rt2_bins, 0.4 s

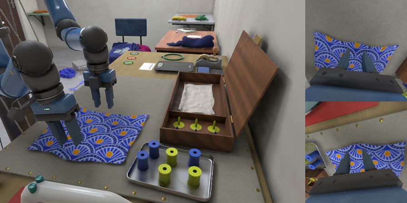R 521 -416 61, 18 0 -98, -98 1 -18, 38. L 525 -211 57, 1 0 -100, 100 -1 1, 38. Base. Camera 833 -790 411, -19 85 -48, 98 22 -1

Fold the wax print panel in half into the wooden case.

0 127 128 126 128 128 128 152 128 128 126 127 129 128 152 128 128 128
